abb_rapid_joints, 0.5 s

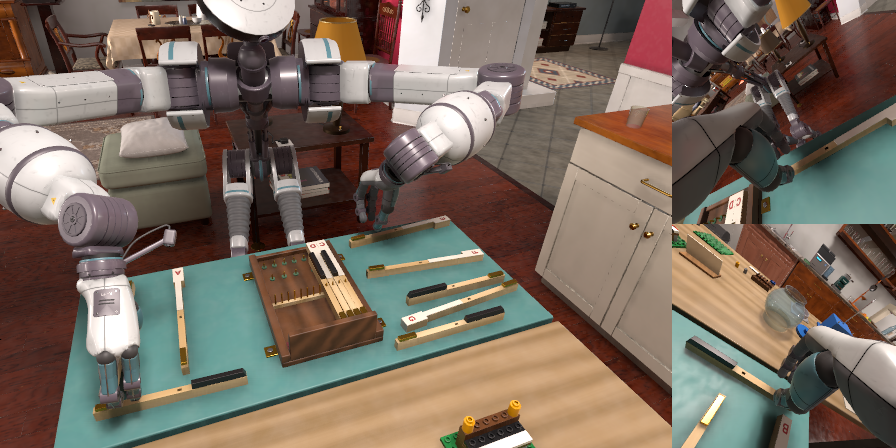R joints 139 46 -111 93 65 -52 50, 909 -237 67, 7 -8 -99, 99 12 6, 21, tips 21 38 154, 30 79 155, 5 78 155. L joints 134 62 -101 116 130 -96 -112, 517 255 71, -2 -10 -100, 96 26 -4, 21, tips 21 -37 153, 30 -78 155, 6 -79 154. Torso joints 287. Base. Camera 1414 -12 651, -83 16 -54, 18 98 1
T_ROB_R: MoveAbsJ [139.1,46.2,-110.5,92.9,64.7,-52.2,50.5], vmax, fine, tool0;
T_ROB_R: g_MoveTo 20.5;
T_ROB_R: Set_thumb [21.5,37.6,153.5];
T_ROB_R: Set_index [29.5,78.7,155.1];
T_ROB_R: Set_middle [5.4,78.4,154.6];
T_ROB_L: MoveAbsJ [134.2,62.5,-100.9,116.4,130.5,-95.7,-112.4], vmax, fine, tool0;
T_ROB_L: g_MoveTo 21.0;
T_ROB_L: Set_thumb [21.1,-37.1,152.9];
T_ROB_L: Set_index [29.7,-78.4,154.6];
T_ROB_L: Set_middle [5.9,-78.7,154.3];
Set_torso [287.4];
Set_base [0.0,0.0,0.0];

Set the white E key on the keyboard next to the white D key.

T_ROB_R: g_MoveTo 20.6;
T_ROB_R: Set_thumb [21.5,37.8,153.5];
T_ROB_R: Set_index [29.5,78.6,155.1];
T_ROB_R: Set_middle [5.4,78.8,154.8];
T_ROB_L: MoveAbsJ [133.7,62.2,-101.1,116.8,130.0,-96.7,-113.2], vmax, fine, tool0;
T_ROB_L: Set_thumb [20.9,-37.2,152.9];
T_ROB_L: Set_index [29.7,-78.4,154.2];
T_ROB_L: Set_middle [5.9,-78.8,154.3];
Set_base [-0.1,0.0,0.0];
